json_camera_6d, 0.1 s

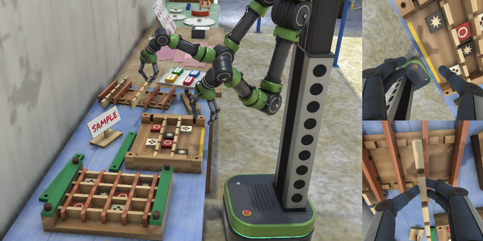R -167 -218 2074, -1 91 41, 98 10 -18, 6, tips 0 -12 144, 12 11 146, -12 12 147. L 90 -12 1610, -3 89 45, -79 -30 53, 59, tips 0 39 146, 12 -38 147, -12 -38 147. Base. Camera 914, 1 -88 -47
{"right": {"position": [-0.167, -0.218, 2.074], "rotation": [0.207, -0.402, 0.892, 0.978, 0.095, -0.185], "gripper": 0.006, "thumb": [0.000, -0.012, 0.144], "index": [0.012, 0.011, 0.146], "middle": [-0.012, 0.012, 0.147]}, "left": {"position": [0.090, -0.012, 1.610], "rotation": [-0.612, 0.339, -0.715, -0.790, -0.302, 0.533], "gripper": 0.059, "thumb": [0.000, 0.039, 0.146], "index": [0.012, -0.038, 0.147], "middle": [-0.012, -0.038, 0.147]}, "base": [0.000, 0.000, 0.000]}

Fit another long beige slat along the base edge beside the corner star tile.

{"right": {"position": [-0.127, -0.190, 2.016], "rotation": [0.191, -0.400, 0.896, 0.982, 0.076, -0.175], "gripper": 0.000, "thumb": [0.000, 0.015, 0.128], "index": [0.012, -0.011, 0.134], "middle": [-0.012, -0.015, 0.133]}, "left": {"position": [0.090, -0.012, 1.610], "rotation": [-0.612, 0.339, -0.715, -0.790, -0.302, 0.533], "gripper": 0.060, "thumb": [0.000, 0.039, 0.146], "index": [0.012, -0.039, 0.147], "middle": [-0.012, -0.039, 0.147]}, "base": [0.000, 0.000, 0.000]}
